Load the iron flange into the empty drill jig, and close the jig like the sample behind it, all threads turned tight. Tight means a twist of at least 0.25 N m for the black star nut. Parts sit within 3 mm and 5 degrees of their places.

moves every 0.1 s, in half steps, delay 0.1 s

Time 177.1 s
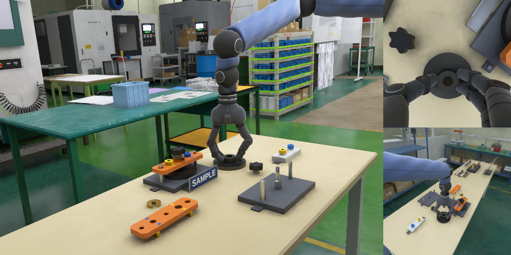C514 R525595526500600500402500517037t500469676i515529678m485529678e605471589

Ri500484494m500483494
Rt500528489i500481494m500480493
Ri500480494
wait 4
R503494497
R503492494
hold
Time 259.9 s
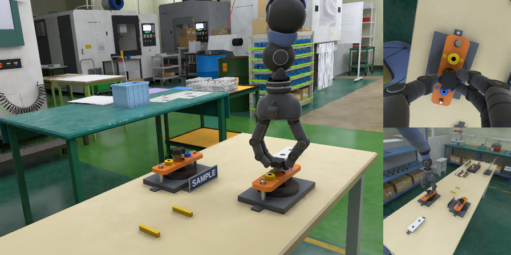C514 R552580466500600500413500549033t500472676i515527677m485527677e587428546

R499496499500600500500t500521492i500483495m500482494
R499496496501602501500t500524490i500481494m500480493
R499496496501600501500t500527488i500480493m500478492
R497496497500600500500e499524516
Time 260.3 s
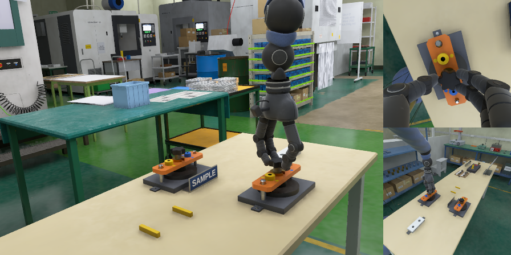C514 R552580466500600500460500592032t500472676i515527677m485527678e585438552

R499496499500600500500t500526489
R499496499500600500500
R497496500500600500500e500522514
R497496500500598500500
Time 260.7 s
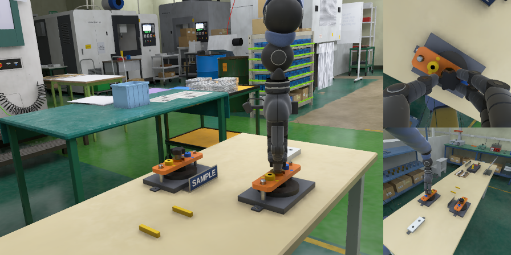C514 R551580466500600500531500595032t500473676i515527677m485527678e585443555

R499496501501598501500
R499496501501600501500e500522514
R499496501500600500500
R500496503500600500500e503520514
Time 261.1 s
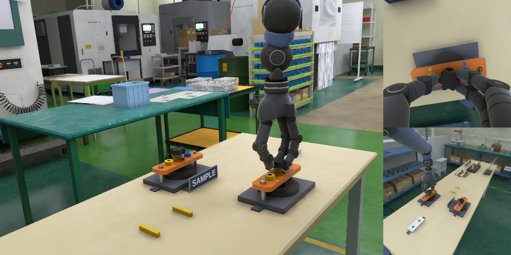C514 R550580466500600500586500551032t500473676i515527677m485527678e585447557

R500496503500600500500
R500496503500600500500
R500496503500596500500e503504506
R503496503503592500500
